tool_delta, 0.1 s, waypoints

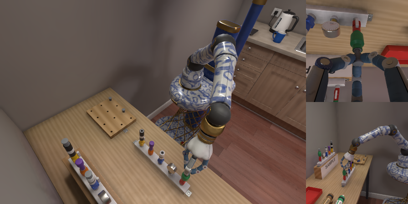R 180 610 249, -23 91 -35, 40 -24 -88, 12, tips 0 -12 145, 12 8 145, -14 8 146. Base. Camera 1587, 5 71 70, 100 -7 0

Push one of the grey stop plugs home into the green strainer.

R501499504500500500488t500511494i483491490m519491489 B500500500
